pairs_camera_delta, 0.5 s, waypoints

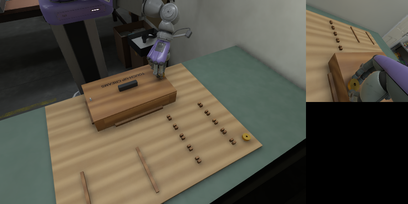R 35 -122 755, 1 65 76, -42 69 -59, 19, tips 14 30 122, 23 66 122, 6 63 122, -8 29 64, -17 31 57. Base. Camera 1384, 0 -66 -75

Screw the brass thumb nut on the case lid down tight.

position x=+1 y=+1 z=-2 rotation rx=+0.0 ry=+38.2 rz=+44.6 grip=-15 thumb thumb_x=+1 thumb_y=+5 thumb_z=-1 index index_x=+0 index_y=-1 index_z=+0 middle middle_x=+0 middle_y=-2 middle_z=+0 ring ring_x=+0 ring_y=+0 ring_z=-1 little little_x=+1 little_y=+0 little_z=+1 | base forward=+0 left=+0 turn_left=+0.0
